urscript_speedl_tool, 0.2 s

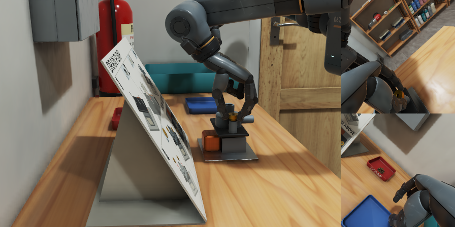R 110 170 1291, 1 100 0, -98 1 -19, 14, tips 17 26 124, 25 67 125, 6 44 75, -13 40 66. L 132 233 839, -1 100 2, -100 -1 3, 17, tips 18 -30 123, 25 -62 124, 6 -65 125, -14 -43 56. Camera 341, 0 27 96, 100 2 0

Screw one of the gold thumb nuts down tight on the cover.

speedl(in_tool([-0.002, -0.001, 0.000, 0.00, 0.00, 0.00]), a=5) # right
rq_move(219) # right
set_thumb([0.000, 0.000, 0.000]) # right
set_index([0.000, 0.000, 0.000]) # right
set_middle([0.000, 0.000, 0.000]) # right
set_ring([0.000, 0.000, 0.000]) # right
speedl(in_tool([-0.006, 0.002, -0.002, 0.02, 0.00, 1.35]), a=5) # left
rq_move(207) # left
set_thumb([0.002, 0.037, 0.010]) # left
set_index([0.000, -0.017, 0.006]) # left
set_middle([0.000, -0.026, 0.006]) # left
set_ring([0.000, 0.000, 0.000]) # left
